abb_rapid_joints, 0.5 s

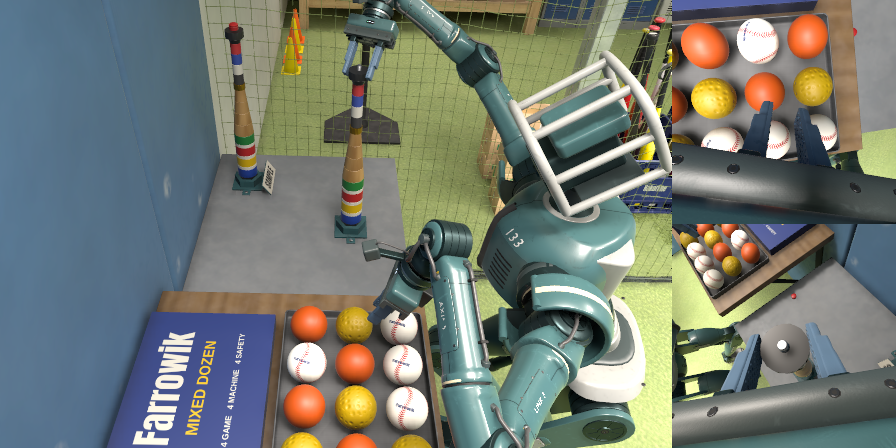R joints 130 49 -93 60 -40 100 -46, 484 -272 471, 16 69 -71, 97 -23 -1, 46. L joints 110 69 -65 132 104 -103 58, 345 249 294, 42 -6 -91, -13 -99 0, 24. Torso joints 200. Base. Camera 305 870 1030, 14 -74 -66, -98 -21 2
T_ROB_R: MoveAbsJ [130.4,49.3,-93.1,60.0,-39.7,100.2,-46.0], vmax, fine, tool0;
T_ROB_R: g_MoveTo 46.0;
T_ROB_L: MoveAbsJ [110.0,69.1,-65.4,132.4,104.1,-103.1,58.3], vmax, fine, tool0;
T_ROB_L: g_MoveTo 24.5;
Set_torso [199.7];
Set_base [0.0,0.0,0.0];

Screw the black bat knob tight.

T_ROB_R: MoveAbsJ [136.4,56.1,-95.9,76.0,-49.7,87.0,-22.8], vmax, fine, tool0;
T_ROB_R: g_MoveTo 40.4;
Set_base [-0.2,-0.1,0.0];
